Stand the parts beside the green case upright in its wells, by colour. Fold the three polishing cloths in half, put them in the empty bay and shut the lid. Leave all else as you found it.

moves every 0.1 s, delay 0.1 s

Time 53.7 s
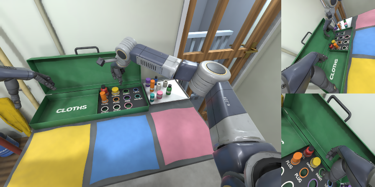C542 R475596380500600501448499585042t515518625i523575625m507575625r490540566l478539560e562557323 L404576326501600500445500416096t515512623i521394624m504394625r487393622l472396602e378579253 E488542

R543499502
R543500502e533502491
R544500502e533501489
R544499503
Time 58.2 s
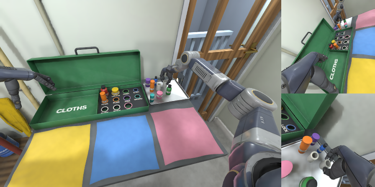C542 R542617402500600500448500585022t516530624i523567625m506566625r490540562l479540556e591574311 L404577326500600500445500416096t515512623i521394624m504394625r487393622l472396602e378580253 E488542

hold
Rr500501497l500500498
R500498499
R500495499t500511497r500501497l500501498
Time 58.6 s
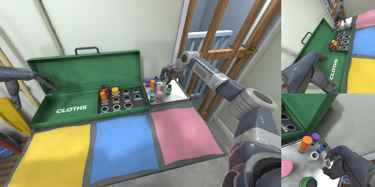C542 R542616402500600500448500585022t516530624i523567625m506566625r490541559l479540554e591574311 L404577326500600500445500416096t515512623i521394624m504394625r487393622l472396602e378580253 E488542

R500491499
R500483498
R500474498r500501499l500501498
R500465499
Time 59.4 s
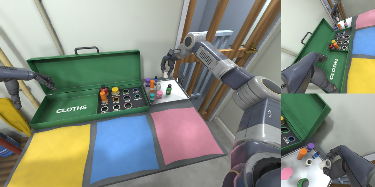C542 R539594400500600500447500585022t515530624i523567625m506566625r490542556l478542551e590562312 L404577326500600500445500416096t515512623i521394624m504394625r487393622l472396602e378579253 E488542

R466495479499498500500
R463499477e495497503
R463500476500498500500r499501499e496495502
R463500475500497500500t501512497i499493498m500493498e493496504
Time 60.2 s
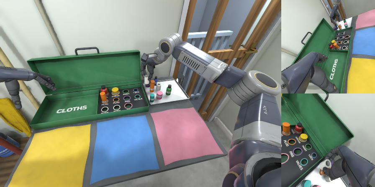C542 R506593380500600500442500581021t515530624i523566625m506565625r489543556l478542551e585559315 L404577326500600500445500416096t515512623i521394624m504394625r487393622l472396602e378579253 E488542

R463499476500498501500
R463500476500498501500
R463500476500498500500e479493508
R463499476500498500500
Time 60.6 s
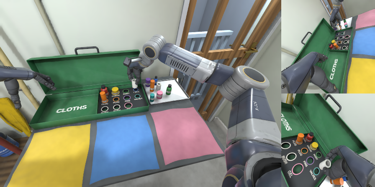C542 R489593369500600500439500580021t515530624i523566625m506565625r489543556l478542551e577557319 L404576326500600500445500416096t515512623i521394624m504394625r487393622l472396602e378579253 E488542

R463498476500497500500
R464499476
R464500476500498500500e473495506
R464500477500497500500e472495505
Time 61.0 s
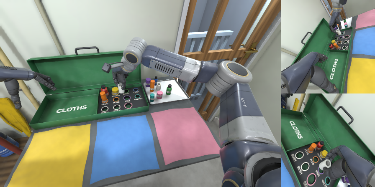C542 R472593359501600500437501577021t515530624i523566625m506565625r489543556l478542551e565554322 L404577326500600500445500416096t515512623i521394624m504394625r487393622l472396602e378579253 E488542

R464499477e471497504
R465502477500498501500e470498503
R469506480
R480517486501499500500
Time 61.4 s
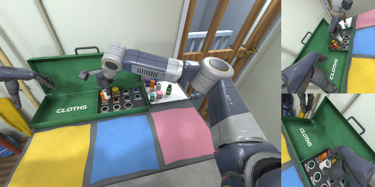C542 R457595350500600500434500575021t515530624i523566625m506565625r489543556l478542551e553553323 L404577326501600500445500416096t515512623i521394624m504394625r487393622l472396602e378579253 E488542

R491529492
R498531497500499501500
R501526499e501512501
R502518499e501506500
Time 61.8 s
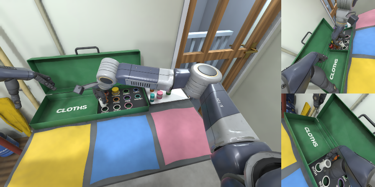C542 R454607348500600500434500575021t515530624i523566625m506565625r489543556l478542551e551559324 L404576326500600500445500416096t515512623i521394624m504394625r487393622l472396602e378579253 E488542

R501510499e499506501
R501504499
hold
hold
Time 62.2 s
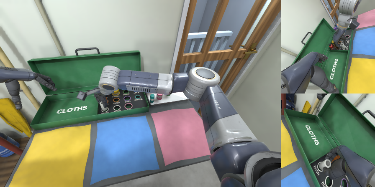C542 R454612348500600500434500575021t515530624i523566625m506565625r489543556l478542551e551562324 L404578326501600500445500416096t515512623i521394624m504394625r487393622l472396602e378580253 E488542

hold
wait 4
R502499500
hold
hold
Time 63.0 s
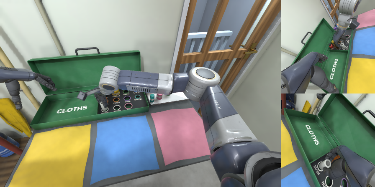C542 R454611348500600500434500575021t515530624i523566625m506565625r489543556l478542551e551562324 L404578326501600500445500416096t515512623i521394624m504394625r487393622l472396602e378580253 E488542

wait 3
Rt500515496i499491497
hold
hold
R501499498
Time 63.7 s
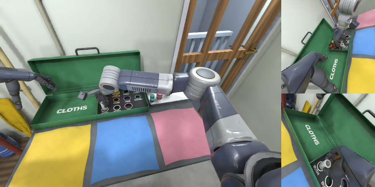C542 R454611348500600500434500575021t514529624i523565625m506565625r489543556l478542551e551562324 L404578326501600500445500416096t515512623i521394624m504394625r487393622l472396602e378580253 E488542

R500500497t502511497i499495499m500495498
hold
hold
R501501499
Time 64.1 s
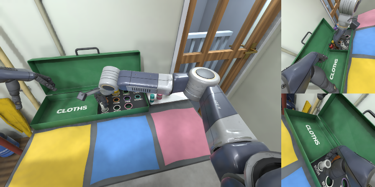C542 R454612348500600500434500575022t515529624i523566625m506565625r489543556l478542551e551562324 L404578326501600500445500416096t515512623i521394624m504394625r487393622l472396602e378580253 E488542

R501503499
R502504499
R502505499
R501505499
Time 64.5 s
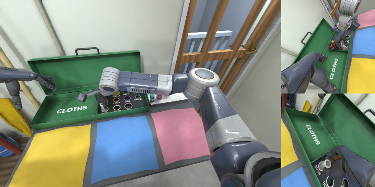C542 R454613348500600500434500575022t515529624i523566625m506565625r489543556l478542551e551563324 L404578326501600500445500416096t515512623i521394624m504394625r487393622l472396602e378580253 E488542

R501504499
R501504499
R501504499
R501504499
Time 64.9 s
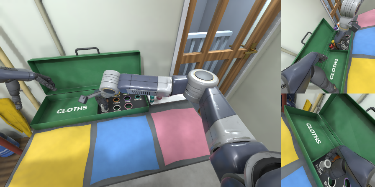C542 R454615348500600500434500575022t515529624i523566625m506565625r489543556l478542551e551564324 L404578326501600500445500416096t515512623i521394624m504394625r487393622l472396602e378580253 E488542

R501503499
hold
R501501500
hold
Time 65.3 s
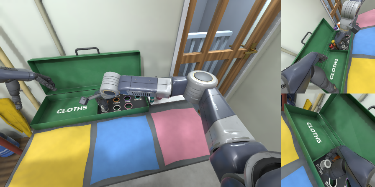C542 R454617348500600500434500575022t515529624i523566625m506565625r489543556l478542551e551565324 L404578326501600500445500416096t515512623i521394624m504394625r487393622l472396602e378580253 E488542

R502500499
hold
hold
hold
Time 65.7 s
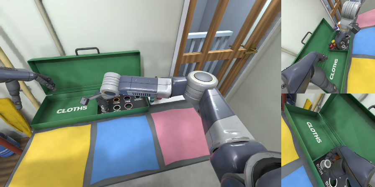C542 R454617348500600500434500575022t515529624i523566625m506565625r489543556l478542551e551565324 L404578326501600500445500416096t515512623i521394624m504394625r487393622l472396602e378580253 E488542

Rt500506499i500497499m500497499
Rt500501500i500499500m500499500
Rt500499500i500501500m500501500
Rt500498500i500503500m500503500
Rt500497500i500504500m500504500
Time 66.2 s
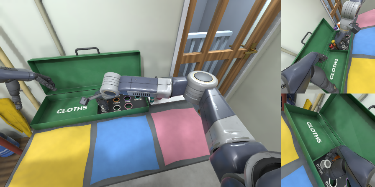C542 R454617348500600500434500575026t515527625i524568625m506567625r489543556l478542551e551565324 L404578326501600500445500416096t515512623i521394624m504394625r487393622l472396602e378580253 E488542

hold
R501500499t500497500i500501500r500498502l500499502
Rr500498504l500499504
hold
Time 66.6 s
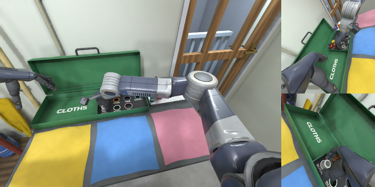C542 R454617348500600500434500575031t515524625i524570625m506570625r490541558l478541552e551565324 L404578326501600500445500416096t515512623i521394624m504394625r487393622l472396602e378580253 E488542

Rr500500504l501499504
Rr500500504l501499504
Rr500499504l501499503
Rr500499503l501499503
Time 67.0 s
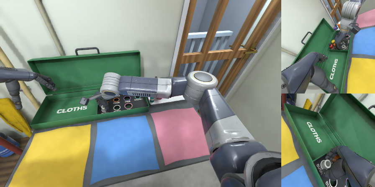C542 R454617348500600500434500575032t515523625i524570625m506570625r490541563l478540557e551565324 L404578326501600500445500416096t515512623i521394624m504394625r487393622l472396602e378580253 E488542

R501497499r500500502l500500502
R501494499r500500502
R501488499l500500501
R501480499e497489500
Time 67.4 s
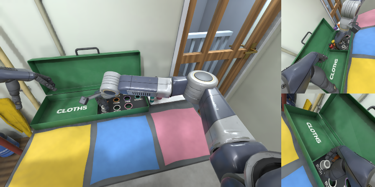C542 R454615348500600500434500575032t515523625i524570625m506570625r490540566l478539559e551564324 L404578326501600500445500416096t515512623i521394624m504394625r487393622l472396602e378580253 E488542

R502472499e499482499
R503465500
R508465502500501500500
R518474506500502500500
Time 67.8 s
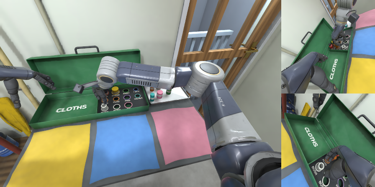C542 R455599348500600500434500575032t515523625i524570625m506570625r490540566l478539560e552555323 L404576326501600500445500416096t515512623i521394624m504394625r487393622l472396602e378579253 E488542

R529487510500502500500
R537494513500503500500e530497497
R540498515500503500500
R541500515500503500500
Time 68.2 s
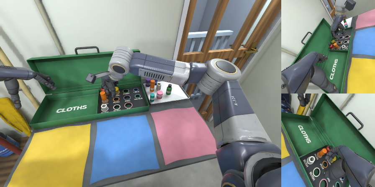C542 R470596354500600500437499578032t515523625i524570625m506570625r490540566l478539560e564555322 L404577326500600500445500416096t515512623i521394624m504394625r487393622l472396602e378579253 E488542

R541500514499503500500
R540499514500504500500e530502491
R540500515500504499500e528501490
R541500515500503499500e527503489
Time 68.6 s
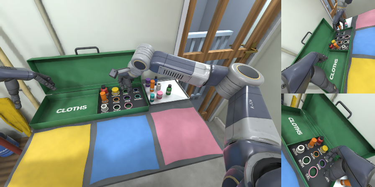C542 R487596361500600500442500581032t515523625i524570625m506570625r490540566l478539560e578556318 L404577326501600500445500416096t515512623i521394624m504394625r487393622l472396602e378579253 E488542

R541500515500503500500e527505488
R540499515500503500500e524505488
R541499515500503500500e523504487
R541500514500504500500
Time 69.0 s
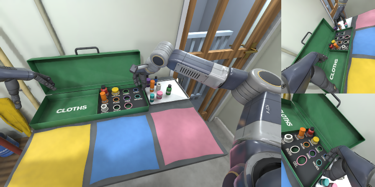C542 R505597368500600500445500584032t515523625i524570625m506570625r490540566l478539560e590558312 L404577326501600500445500416096t515512623i521394624m504394625r487393622l472396602e378579253 E488542

R540499514500504500500
R540499515500503500500
R540499515500503500500e514504489
R540500514500503500500e513502489
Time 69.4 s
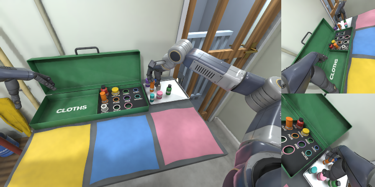C542 R523596375500600500450500587032t515523625i524570625m506570625r490540566l478539560e598561306 L404576326500600500445500416096t515512623i521394624m504394625r487393622l472396602e378579253 E488542

R540500514500503500500e512502489
R540500514500504500500
R536504513
R527513510500502500500
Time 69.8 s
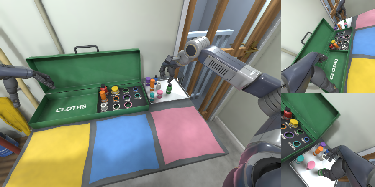C542 R540596381500600500454500589032t515523625i524570625m506570625r490540566l478539560e604562301 L404575326500600500445500416096t515512623i521394624m504394625r487393622l472396602e378578253 E488542

R517521506
R507524502501501499500
R502521499
R500514498e500506499
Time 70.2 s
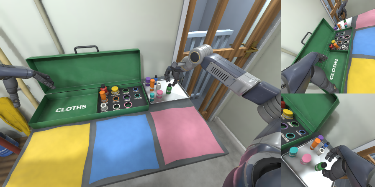C542 R545606383500600500456500590032t515523625i524570625m506570625r490540566l478539560e605568299 L404575326500600500445500416096t515512623i521394624m504394625r487393622l472396602e378578253 E488542

R500507499e500501499
R500503499500500500500
hold
hold
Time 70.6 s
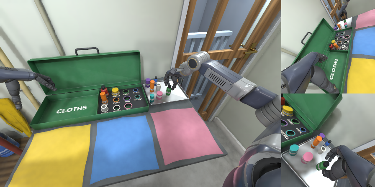C542 R545610383500600500456500590032t515523625i524570625m506570625r490540566l478539560e605570299 L404577326500600500445500416096t515512623i521394624m504394625r487393622l472396602e378580253 E488542

hold
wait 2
R499499498
hold
hold
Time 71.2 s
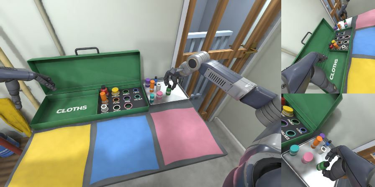C542 R544610383500600500456500590032t515523625i524570625m506570625r490540566l478539560e605570299 L404577326500600500445500416096t515512623i521394624m504394625r487393622l472396602e378580253 E488542

hold
Rt500506500i500496500m500495500
hold
Rt500506500i500496500m500495500
Rt500505500i500496500m500495500
Rt500505500i500496500m500495500
